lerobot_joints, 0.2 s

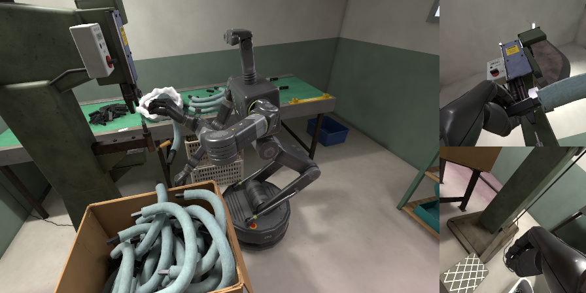R joints 27 15 -47 49 -7 -10 41, 509 -134 408, 17 6 -98, 93 31 17, 0, tips 15 41 124, 21 51 126, 4 50 125, -13 51 122, -28 53 110. L joints 109 44 -109 133 -38 -86 121, 520 80 1126, 94 -34 -7, -12 -14 -98, 15, tips 15 -31 124, 18 -59 124, 3 -62 125, -12 -64 122, -28 -58 109. Torso joints 197. Base. Camera 403 977 1494, -15 -81 -57, -97 22 -7
{"right_j1.pos": 26.7, "right_j2.pos": 14.5, "right_j3.pos": -47.0, "right_j4.pos": 49.0, "right_j5.pos": -7.0, "right_j6.pos": -10.3, "right_j7.pos": 40.9, "right_grip.pos": 0, "right_thumb_x.pos": 14.7, "right_thumb_y.pos": 41.1, "right_thumb_z.pos": 123.9, "right_index_x.pos": 21.4, "right_index_y.pos": 51.0, "right_index_z.pos": 125.6, "right_middle_x.pos": 4.0, "right_middle_y.pos": 49.8, "right_middle_z.pos": 124.6, "right_ring_x.pos": -12.6, "right_ring_y.pos": 50.7, "right_ring_z.pos": 121.5, "right_little_x.pos": -27.8, "right_little_y.pos": 52.9, "right_little_z.pos": 109.6, "left_j1.pos": 108.7, "left_j2.pos": 43.9, "left_j3.pos": -109.2, "left_j4.pos": 132.8, "left_j5.pos": -37.7, "left_j6.pos": -85.6, "left_j7.pos": 121.3, "left_grip.pos": 15, "left_thumb_x.pos": 15.0, "left_thumb_y.pos": -30.8, "left_thumb_z.pos": 124.4, "left_index_x.pos": 18.4, "left_index_y.pos": -59.3, "left_index_z.pos": 124.4, "left_middle_x.pos": 3.5, "left_middle_y.pos": -61.6, "left_middle_z.pos": 125.0, "left_ring_x.pos": -11.8, "left_ring_y.pos": -63.9, "left_ring_z.pos": 122.0, "left_little_x.pos": -28.0, "left_little_y.pos": -58.3, "left_little_z.pos": 109.0, "t1.pos": 196.9, "forward.pos": 0.0, "left.pos": 0.0, "turn_left.pos": 0.0}

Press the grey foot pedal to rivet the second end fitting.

{"right_j1.pos": 26.7, "right_j2.pos": 14.5, "right_j3.pos": -47.0, "right_j4.pos": 49.0, "right_j5.pos": -7.0, "right_j6.pos": -10.3, "right_j7.pos": 40.9, "right_grip.pos": 0, "right_thumb_x.pos": 15.0, "right_thumb_y.pos": 44.0, "right_thumb_z.pos": 122.9, "right_index_x.pos": 20.7, "right_index_y.pos": 47.7, "right_index_z.pos": 124.4, "right_middle_x.pos": 4.5, "right_middle_y.pos": 49.1, "right_middle_z.pos": 125.0, "right_ring_x.pos": -12.6, "right_ring_y.pos": 51.5, "right_ring_z.pos": 121.5, "right_little_x.pos": -27.7, "right_little_y.pos": 53.2, "right_little_z.pos": 109.6, "left_j1.pos": 108.5, "left_j2.pos": 43.8, "left_j3.pos": -109.0, "left_j4.pos": 132.9, "left_j5.pos": -37.3, "left_j6.pos": -85.9, "left_j7.pos": 121.4, "left_grip.pos": 0, "left_thumb_x.pos": 19.4, "left_thumb_y.pos": -75.0, "left_thumb_z.pos": 100.3, "left_index_x.pos": 19.4, "left_index_y.pos": -41.1, "left_index_z.pos": 116.4, "left_middle_x.pos": 4.7, "left_middle_y.pos": -45.6, "left_middle_z.pos": 117.3, "left_ring_x.pos": -11.4, "left_ring_y.pos": -55.2, "left_ring_z.pos": 119.2, "left_little_x.pos": -27.9, "left_little_y.pos": -58.2, "left_little_z.pos": 109.0, "t1.pos": 197.0, "forward.pos": 0.0, "left.pos": 0.0, "turn_left.pos": 0.0}
